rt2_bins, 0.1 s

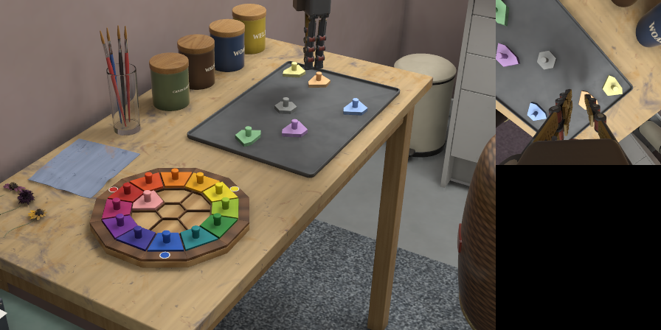R 562 -493 939, 1 0 -100, 47 -88 0, 27. Base. Camera 339 1233 1721, 18 -83 -53, -98 -21 0

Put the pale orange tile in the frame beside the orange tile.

0 125 120 128 128 128 125 203 128 128 128
